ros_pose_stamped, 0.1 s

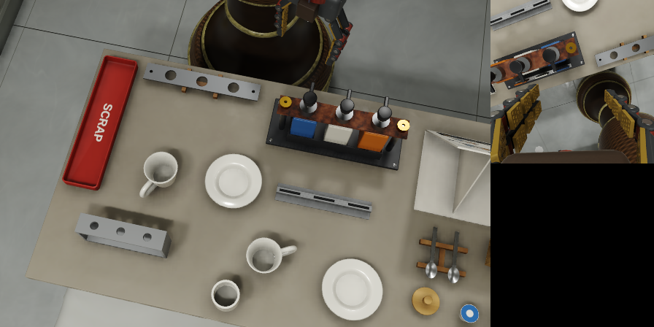R 407 346 277, 0 -1 -100, 11 -99 1, 96. Camera 965 582 1221, -29 -19 -94, -57 82 0
pose: {position: {x: 0.4072, y: 0.3455, z: 0.2766}, orientation: {x: 0.999, y: 0.053, z: 0.000, w: 0.003}}
gripper: {position: 0.0958}

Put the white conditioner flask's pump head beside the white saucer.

pose: {position: {x: 0.4123, y: 0.3753, z: 0.2686}, orientation: {x: 0.996, y: 0.088, z: 0.002, w: 0.000}}
gripper: {position: 0.0748}
